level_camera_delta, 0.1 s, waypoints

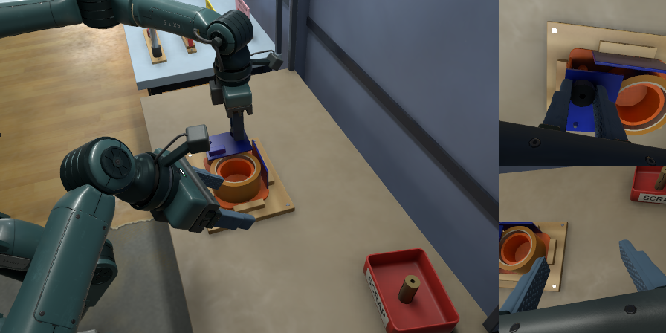R -44 448 394, 62 69 38, 52 0 -85, 80. L -42 524 653, 0 100 0, 20 0 -98, 25. Base. Camera 617, -2 69 72, 100 3 0

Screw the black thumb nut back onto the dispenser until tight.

R500500500 L500502500501531501475 B499500500
